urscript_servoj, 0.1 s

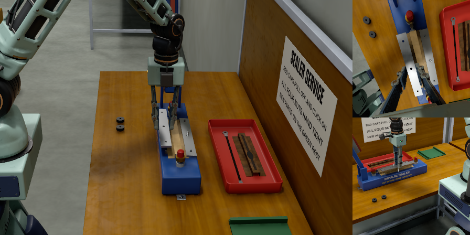R joints 2 29 36 112 -23 47 -43, 427 207 114, 0 0 -100, 100 0 0, 27. Torso joints 384. Base. Camera 324 -1057 806, 9 88 -47, 100 -9 4
servoj([0.0319, 0.5039, 0.6307, 1.9466, -0.4027, 0.8184, -0.7491])
rq_move(204)
set_torso([0.384])
set_base([0.000, 0.000, 0.0000])

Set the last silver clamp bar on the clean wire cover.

servoj([0.0220, 0.5151, 0.6206, 1.9544, -0.4159, 0.7971, -0.7376])
rq_move(255)
